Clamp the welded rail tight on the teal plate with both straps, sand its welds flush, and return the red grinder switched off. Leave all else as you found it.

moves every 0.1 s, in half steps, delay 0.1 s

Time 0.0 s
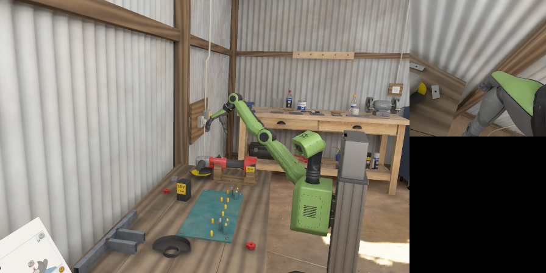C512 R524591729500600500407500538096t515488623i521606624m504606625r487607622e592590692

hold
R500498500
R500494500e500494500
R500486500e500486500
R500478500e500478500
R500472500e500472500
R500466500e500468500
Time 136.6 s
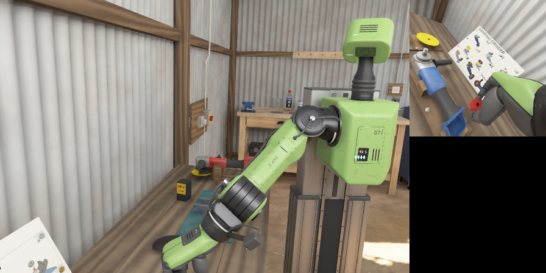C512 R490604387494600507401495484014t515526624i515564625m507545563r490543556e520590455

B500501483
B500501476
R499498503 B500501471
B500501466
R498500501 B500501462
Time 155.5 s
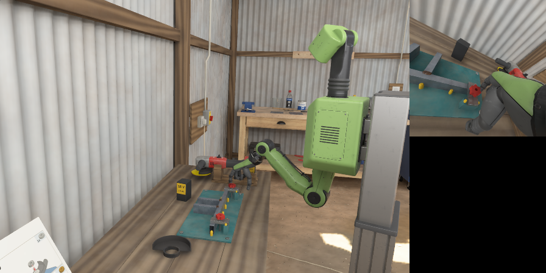C512 R548631607500600500420500560050t515506624i515597624m506544574r490540566e620623565

R514500473500494500500i498492501
R506500480i501489502
Ri503490502
Ri503493501
Ri503495501
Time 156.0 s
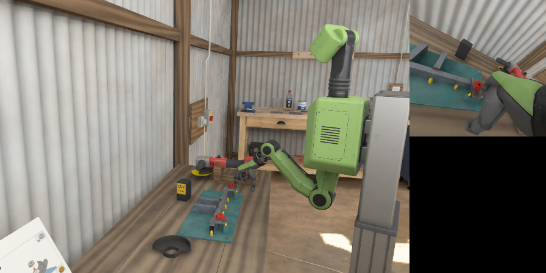C512 R551630603499600500419500558046t515505624i512588625m506544574r490540566e624624561

hold
Ri503500500
hold
R498500495500496500500i502503500
R498500490i502504500
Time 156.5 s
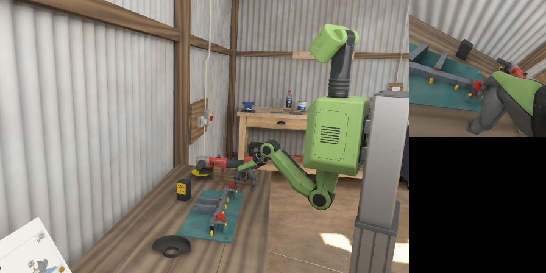C512 R551630603500600500418500558043t515505624i515583626m506544574r490540566e624624561

R495500488500494500500i501505500
R492500489500494500500i501505500
R491500491500494500500i501505500
R490500493500494500500i501505500
R488500494
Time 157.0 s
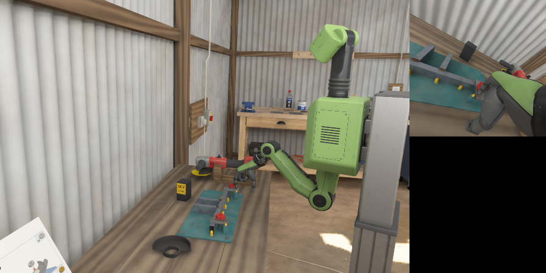C512 R550631600500600500416500554045t515506624i516586626m506544574r490540566e623624558

R487500495500496500500i501505499
R486500497500494500500i500505499
R485500499i500506499
R484500501500496500500
R484500501i499507499
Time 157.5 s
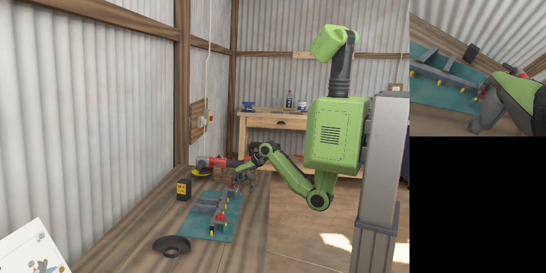C512 R548631599500600500414500551045t515506624i516586625m506544574r490540566e621623557

R485500503500498500500
R486500506500498500500i498507499
R485498508
R486498509
R488500510i498507499
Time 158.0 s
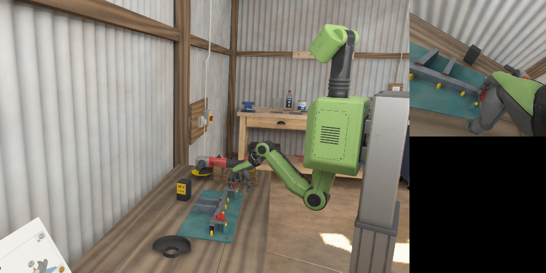C512 R544631600500600500413500549046t515506624i516588625m506544574r490540566e617623558

R489500512
R491498513500502500500i497506500
R493498514500504500500
R493500514
R493500517502504501500
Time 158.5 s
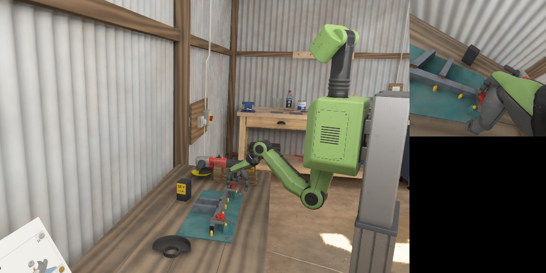C512 R542631601500600500414501550045t515505624i516588626m506544574r490540566e615623560

R495500518
R497500519500506500500
R501500521500508500500i495509498
R501502503500500500500
hold
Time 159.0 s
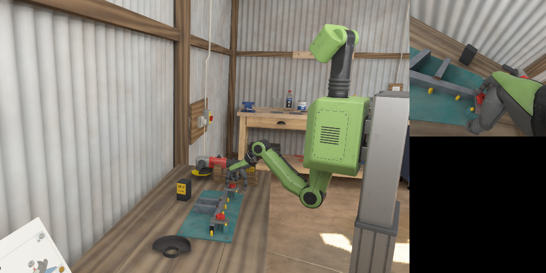C512 R542630603500600500415500552048t515506624i515593625m506544574r490540566e615622561

Ri501497500
R500498500i503494500
Ri503493501
R500500500i502493501
R499500502
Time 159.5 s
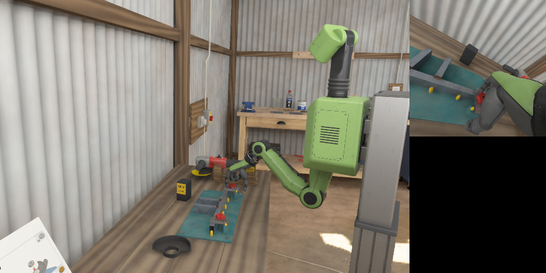C512 R542631603500600500414500552048t515506624i514592625m506544574r490540566e615623561

R489498517500504500500i501493501
R479498536500508500500
R479500536502508501500
R484500521i500501500
R492500507i500503499
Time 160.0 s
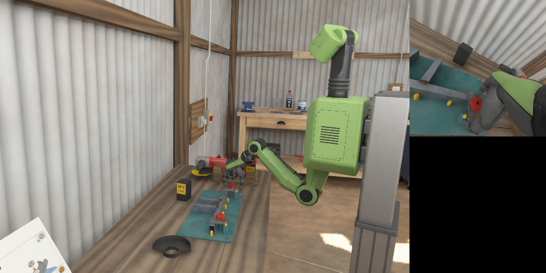C512 R538631609500600500417500555044t515506624i516585626m506544574r490540566e612621566

R497498501
hold
hold
hold
hold
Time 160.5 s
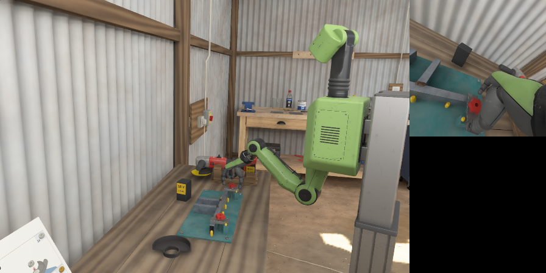C512 R537631610500600500417500555046t515506624i515588625m506544574r490540566e611621567

R499502497504492497500t500504500i500495500
R497504496510482494500t500506500i500493500
R497504496513478493500
R499500497513480493500t500505500i500494500
R499500497512480495500t500504500i500495500
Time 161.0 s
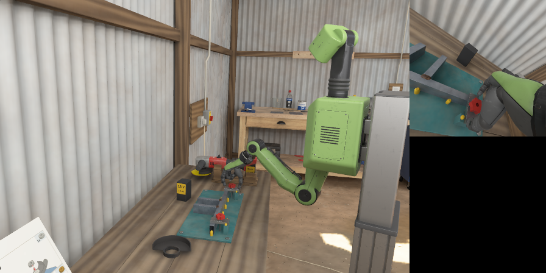C512 R537631609503600507411500545037t515511624i515582625m506544574r490540566e611621566

R499500497512480495500i500495500
R499500497506488497500t500504500i500496500
Rt500504500i500496500
Rt500504500i500496500
Rt500504500i500496500
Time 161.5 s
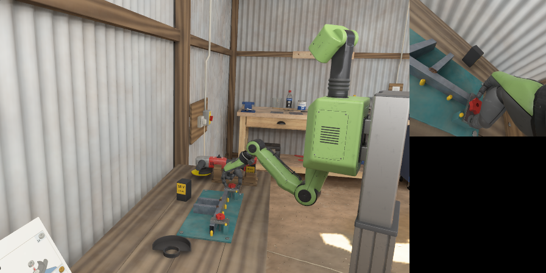C512 R537631609505599514406500535028t515516624i516575625m506544574r490540566e610621565

Rt500504500
Rt500504500i500497500
Rt500504500i500497500
Rt499504500
Rt499504500i499497500
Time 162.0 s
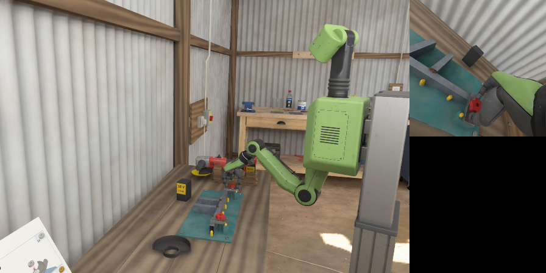C512 R537631609505599514406500535020t515522624i516570625m507544574r490540566e610621565

R500500500500502500500t500504500
R500500500497506501500t500504500i499497500
R500500500494510503500t500499500i500497500
R501500503491518504500i500496500
R501500503486524506500i500496500
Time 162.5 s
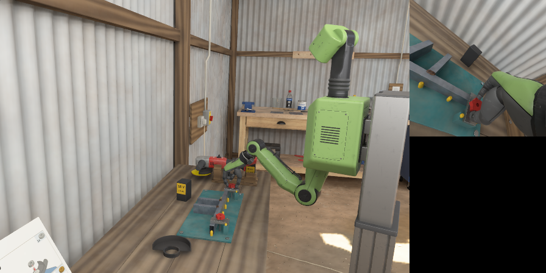C512 R537631609504599510408500540016t514524624i515567625m507544574r490540566e611621565

R501500503485526508500t501505499i501497499
R501500503486526509500t502517496i503486496m500500498r500500498
R503500504486526509500t503527492i504477491m500500497r500500497
R503500504486526510500t504530490i504474489
R503500504487528511500i504473489m500500497r500500497
